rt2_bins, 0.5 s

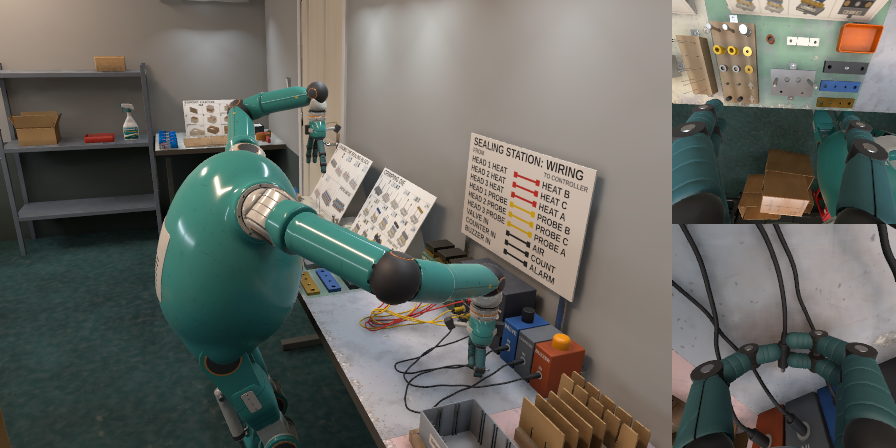R 461 -425 14, 0 0 -100, 50 87 0, 4, tips 0 -11 128, 12 10 130, -12 10 130. L 300 360 337, 0 0 -100, 0 -100 0, 126, tips 0 75 145, 12 -74 147, -12 -74 147. Base. Camera -163 -1268 733, 29 89 -34, 95 -31 1

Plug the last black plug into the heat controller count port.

0 128 128 184 129 127 130 255 128 128 128 128 128 128 128 128 128 128 128 128 128 128 128 0 128 128 128 128 128 128 128 128 128 128 128 128
